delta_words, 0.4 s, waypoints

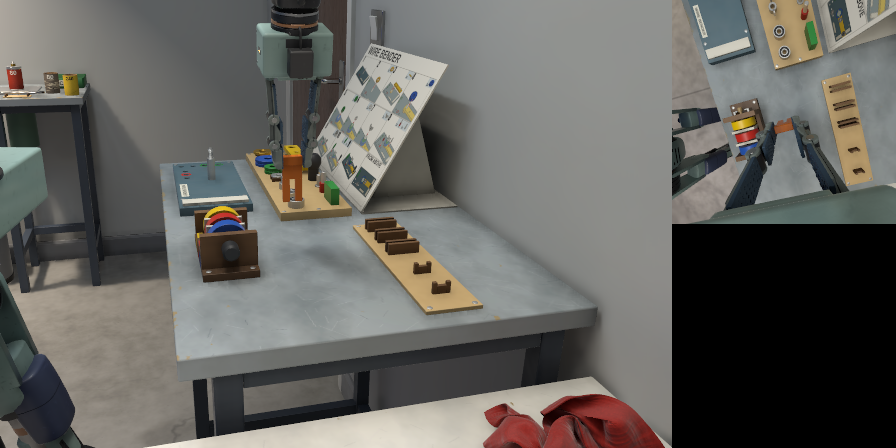R -61 235 936, -3 98 17, 96 -1 26, 29. Base. Camera 392, 1 35 94, 100 -2 0

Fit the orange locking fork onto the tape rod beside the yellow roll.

R left 113 down 10 away 14 tipnear 1 close 9
